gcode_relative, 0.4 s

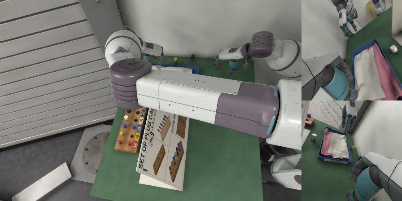R 442 -101 87, 0 -1 -100, 100 9 0, 36, tips 21 29 154, 30 86 154, 6 86 154. L 748 103 106, 15 -11 -98, 58 82 -1, 14, tips 22 -34 154, 23 -82 155, 9 -54 93. Base. Camera 122 564 945, 47 -27 -84, -68 -72 -14

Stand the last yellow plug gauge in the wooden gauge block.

T2 G91 G1 X-9.3 Y-73.0 Z-10.8 A0.1 B-0.1 C-2.8 S14.5
